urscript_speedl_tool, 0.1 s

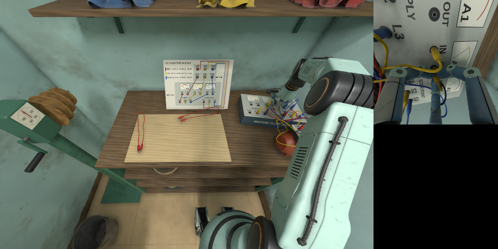R 538 523 546, 13 98 17, 60 -22 77, 7, tips 0 -11 131, 10 6 132, -10 6 132. Base. Camera 1521, 0 80 60, 100 0 0

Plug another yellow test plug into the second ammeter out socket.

speedl(in_tool([0.000, -0.004, 0.017, 0.00, 0.00, 0.00]), a=5)
rq_move(255)
set_thumb([0.000, 0.000, 0.000])
set_index([0.000, 0.000, 0.000])
set_middle([0.000, 0.000, 0.000])
set_base([0.000, 0.000, 0.00])
